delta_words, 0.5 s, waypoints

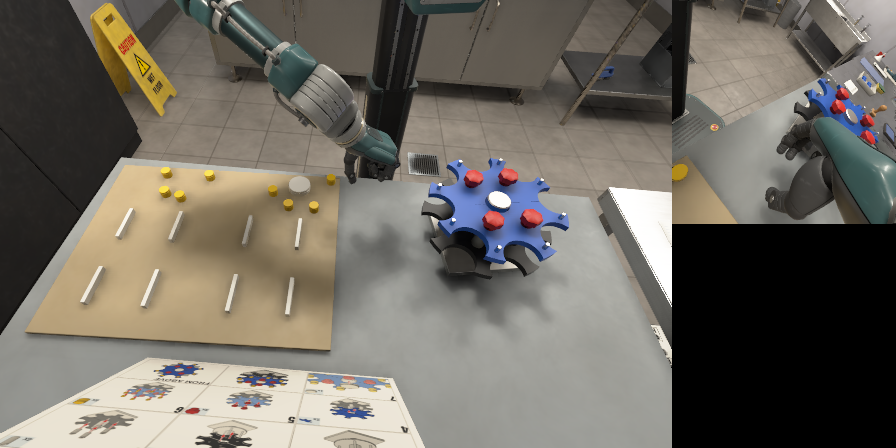R 80 482 475, -3 100 -1, 96 3 29, 43, tips 15 18 124, 24 76 125, 6 76 125, -10 40 66, -22 39 59. Base. Camera 611, 3 81 59, 100 -4 0

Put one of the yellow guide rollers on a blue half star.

R left 86 down 54 away 4 tipaway 1 ccw 48 tipright 1 close 1t500500500i500500500m500500500r500500500l500500499 B500500500
